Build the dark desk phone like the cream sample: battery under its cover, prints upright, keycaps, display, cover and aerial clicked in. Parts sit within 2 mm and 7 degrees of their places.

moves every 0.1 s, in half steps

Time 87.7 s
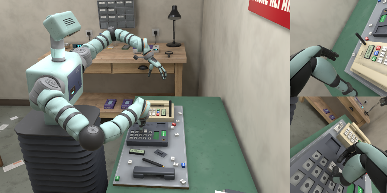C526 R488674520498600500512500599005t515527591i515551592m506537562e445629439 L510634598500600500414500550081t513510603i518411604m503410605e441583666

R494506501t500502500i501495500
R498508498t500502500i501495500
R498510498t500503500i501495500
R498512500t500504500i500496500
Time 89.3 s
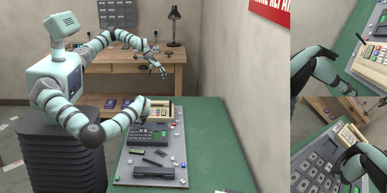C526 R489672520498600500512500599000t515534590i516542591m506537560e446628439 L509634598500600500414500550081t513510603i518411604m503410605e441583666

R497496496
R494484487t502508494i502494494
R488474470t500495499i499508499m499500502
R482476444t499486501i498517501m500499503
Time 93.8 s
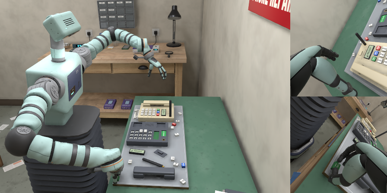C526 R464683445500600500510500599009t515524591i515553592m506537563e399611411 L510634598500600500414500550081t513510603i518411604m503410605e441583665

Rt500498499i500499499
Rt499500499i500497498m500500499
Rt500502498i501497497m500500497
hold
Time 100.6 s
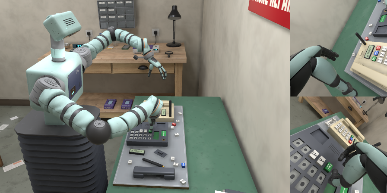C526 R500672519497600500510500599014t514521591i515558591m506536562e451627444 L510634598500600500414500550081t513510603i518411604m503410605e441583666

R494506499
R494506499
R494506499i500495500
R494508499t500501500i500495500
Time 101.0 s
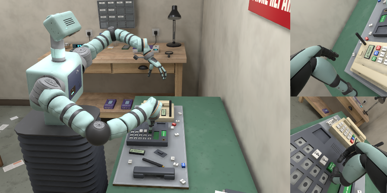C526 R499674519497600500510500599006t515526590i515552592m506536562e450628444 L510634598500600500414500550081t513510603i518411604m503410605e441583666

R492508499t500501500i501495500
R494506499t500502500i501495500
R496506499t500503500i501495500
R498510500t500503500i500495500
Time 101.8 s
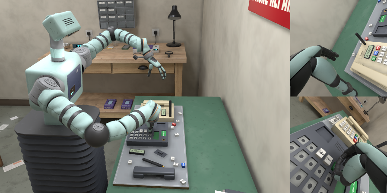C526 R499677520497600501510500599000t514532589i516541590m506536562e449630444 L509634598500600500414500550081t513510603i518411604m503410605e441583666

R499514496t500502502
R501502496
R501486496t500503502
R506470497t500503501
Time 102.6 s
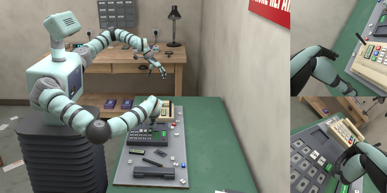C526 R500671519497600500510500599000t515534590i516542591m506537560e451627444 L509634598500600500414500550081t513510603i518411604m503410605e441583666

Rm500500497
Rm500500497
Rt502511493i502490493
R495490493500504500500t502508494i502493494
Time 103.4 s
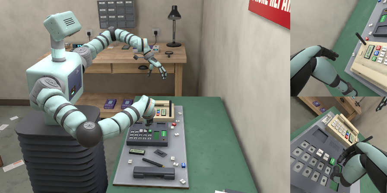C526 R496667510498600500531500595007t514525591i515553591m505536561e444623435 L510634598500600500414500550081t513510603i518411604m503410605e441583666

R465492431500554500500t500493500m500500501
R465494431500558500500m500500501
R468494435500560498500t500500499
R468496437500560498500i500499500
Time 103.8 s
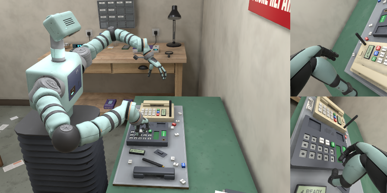C526 R490666497499600501565500576013t514521590i514558592m505536562e429617422 L509634598500600500414500550081t513510603i518411604m503410605e441583666

R468500439500560500500
R468502437500562500500
R468502437498562500500t500501500i500499500
R468506437498560500500
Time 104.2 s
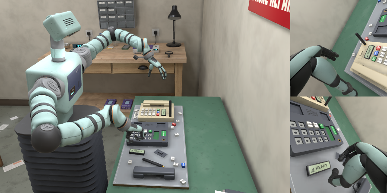C526 R482667481500600501594500533012t514522590i514557592m505536563e416612415 L509634598500600500414500550081t513510603i518411604m503410605e441583666

R468510435500558500500
R468520439500552500500
R474530446498542500500
R481536461498530502500
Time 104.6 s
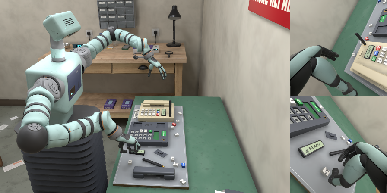C526 R476673468501600500600499498011t514523590i514557592m505536563e407610412 L509634598500600500414500550081t513510603i518411604m503410605e441583665

R488538478498516502500
R494530491500506500500
R498512498500502500500
hold
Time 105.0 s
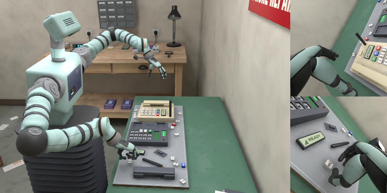C526 R475678466500600500600500493011t514523590i514557592m505536563e406613412 L510634598500600500414500550081t513510603i518411604m503410605e441583665

hold
hold
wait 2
R498498502
hold
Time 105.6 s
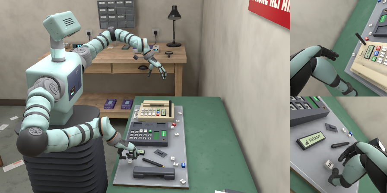C526 R475678467500600500600500493011t514523590i514557592m505536563e406613412 L510634598500600500414500550081t513510603i518411604m503410605e441583665

hold
R498496500
hold
R498500502
R501508508
R504512511
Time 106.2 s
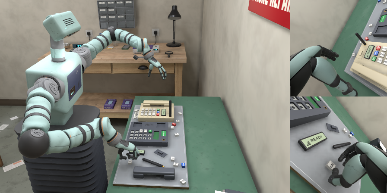C526 R475680468500600500600500493011t514523590i514557592m505536563e407615412 L509634598500600500414500550081t513510603i518411604m503410605e441583665

R504512509
R501512506
R498512502
R498508502
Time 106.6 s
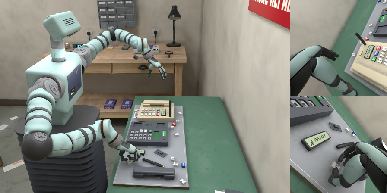C526 R476683469500600500600500493011t514523590i514557592m505536563e408618413 L510634598500600500414500550081t513510603i518411604m503410605e441583665

hold
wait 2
Rt501504500i501495500
hold
Ri500495500
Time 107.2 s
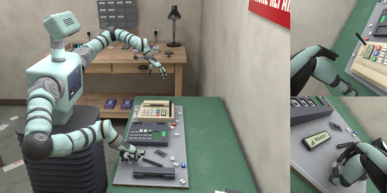C526 R476683469500600500600500493007t515525590i515554592m505536563e408619413 L510634598500600500414500550081t513510603i518411604m503410605e441583665

Rt500502500i500495500
Rt500502500i501495500
Ri501495500
Rt500498500i500499499
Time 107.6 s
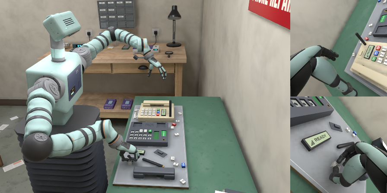C526 R476683469500600500600500493004t515526591i516550592m505536563e408619413 L510634598500600500414500550081t513510603i518411604m503410605e441583665

Rt500501499i500497498m500500499
Rt500504498i500495497m500500497
Rt501506497i501495497
R498496498t501507497i501494497m500500497
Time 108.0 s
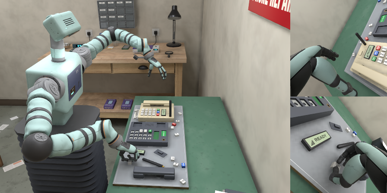C526 R476683469500600500600500493005t515526590i515549591m505536561e408619413 L510634598500600500414500550081t513510603i518411604m503410605e441583665

R498494498m500500497
R498488500
R498480502m500500497
R498482500
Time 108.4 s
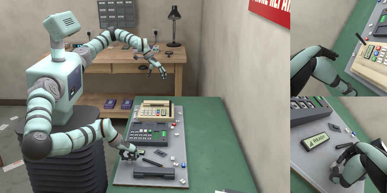C526 R476681469500600500600500493004t515526590i515549591m505536557e408617413 L510634598500600500414500550081t513510603i518411604m503410605e441583665

R498490500
Rm500500498
hold
hold
R499482504500490498500m500501498
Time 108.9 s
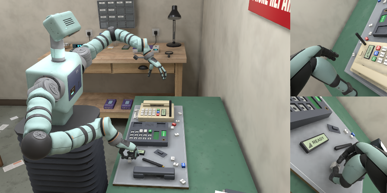C526 R476680469500600500600500493004t515526590i515549591m505536555e408617413 L510634598500600500414500550081t513510603i518411604m503410605e441583665

R500466510500478498500
R503464518500460500500
R505470528500444500500
R505478529500434500500
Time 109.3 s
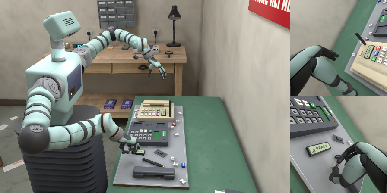C526 R477674473500600500598500522005t515526590i515549591m505537553e408610412 L509634598500600500414500550081t513510603i518411604m503410605e441583665

R505484529500428500500
R505488529500426500500
R505490529500426500500
R507492529500424500500
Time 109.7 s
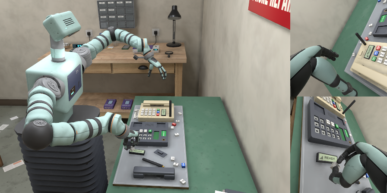C526 R478672479500600499571500570005t515526590i515549591m505537553e412607413 L510634598500600500414500550081t513510603i518411604m503410605e441583665

R507494527500424500500
R505494528502424500500
R503494528502424500500
R503496528500424500500
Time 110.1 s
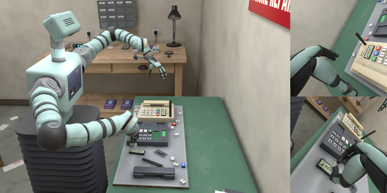C526 R480671485500600500528500596005t515526590i515549591m505537553e422612417 L510634598500600500414500550081t513510603i518411604m503410605e441583666

R504498530500424500500
R504498530500424500500
R503496528498424500500
R505498528498424500500
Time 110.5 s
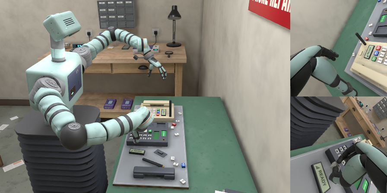C526 R481671491500600501470499596005t515526590i515549591m505537553e436618426 L510634598500600500414500550081t513510603i518411604m503410605e441583666

R505498529500426498500
R504498530500426498500
R504498530498426500500
R506498531498428500500
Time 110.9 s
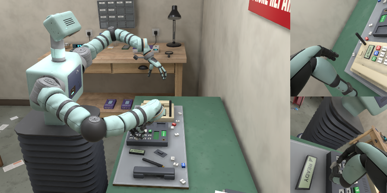C526 R483671498500600501419500558005t515526590i515549591m505537553e450619440 L510634598500600500414500550081t513510603i518411604m503410605e441583666

R506498533498432498500
R506500531498442498500
R505502528500454500500
R501510518500472500500
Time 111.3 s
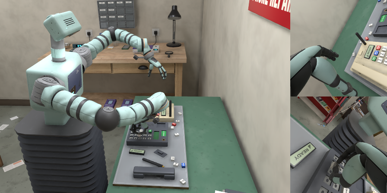C526 R485672506499600500401499517005t515526590i515549591m505537553e459618454 L510634598500600500414500550081t513510603i518411604m503410605e441583666

R499518508500488498500
R498512500500496498500
hold
hold
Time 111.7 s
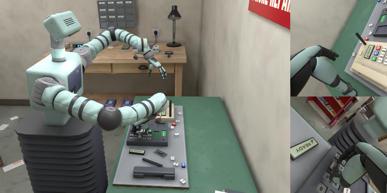C526 R485675507500600500401500511005t515526590i515549591m505537553e460620456 L510634598500600500414500550081t513510603i518411604m503410605e441583666

hold
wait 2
R498498498t501508496i501494498
R497498496
hold
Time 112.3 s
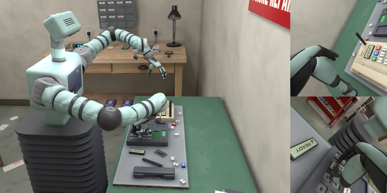C526 R485675507500600500401500511005t515526590i515549592m505537553e459620456 L510634598500600500414500550081t513510603i518411604m503410605e441583666

hold
hold
R498502500
R498506500t500506497
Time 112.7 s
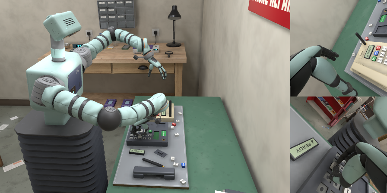C526 R485675506500600500401500511004t515527590i515550593m505537553e459620456 L510634598500600500414500550081t513510603i518411604m503410605e441583666

R498506500
R496506501
hold
R498498498
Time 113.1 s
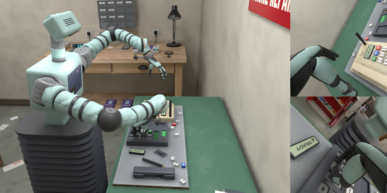C526 R485677507500600500401500511005t515526590i515550593m505537553e459621456 L510634598500600500414500550081t513510603i518411604m503410605e441583666

hold
R498498498
Rt500505498i501495497
Rt500502499i500498499
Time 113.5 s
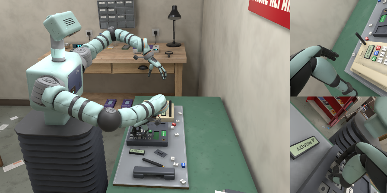C526 R485677507500600500401500511005t515526590i515550593m505537553e459621456 L510634598500600500414500550081t513510603i518411604m503410605e441583666

Rt500499500i500501500
Rt500498500i500502500
Rt500497500i500503500
Rt499496500i499506499m500499502
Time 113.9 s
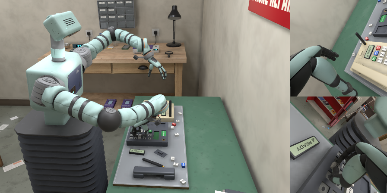C526 R485677507500600500401500511006t515525590i515551593m505537553e459621456 L510634598500600500414500550081t513510603i518411604m503410605e441583666

Rt500499500i500504499m500500505
Rt500500501m500499506
R498496498m500499506
R498488498m500500505
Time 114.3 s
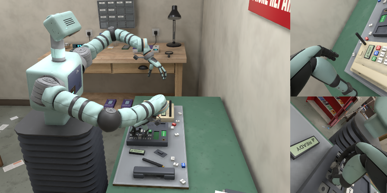C526 R485677507500600500401500511010t515524590i515555592m505537558e459621456 L510634598500600500414500550081t513510603i518411604m503410605e441583666

R498478500
R499474506
R500476512m500500501
R499484508
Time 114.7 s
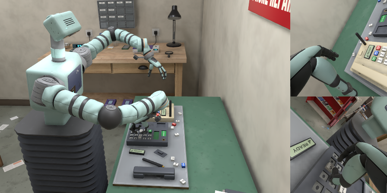C526 R486673508500600500401500511010t515524591i515555592m505537562e460618457 L510634598500600500414500550081t513510603i518411604m503410605e441583666

hold
hold
hold
R497504496t500505500i500495500
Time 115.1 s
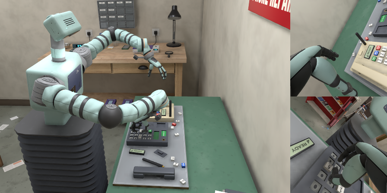C526 R486672509500600500401500511010t515524591i515555592m505536562e460618457 L510634598500600500414500550081t513510603i518411604m503410605e441583666

R497510494
R497510492i500495500
R496510491i501495500
R497510494i501495500
